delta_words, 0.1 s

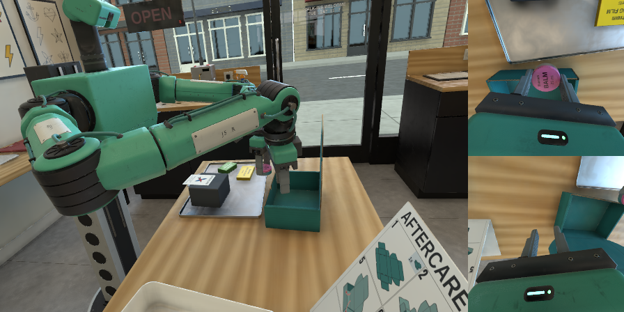R 82 321 582, 5 98 17, -8 -16 98, 31. L 56 401 843, -5 100 0, 48 2 88, 52. Base. Camera 525, -4 38 92, 99 11 0

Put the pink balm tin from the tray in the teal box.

R right 0 L right 46 down 4 near 38 ccw 9 tipright 3 close 3 B500500500
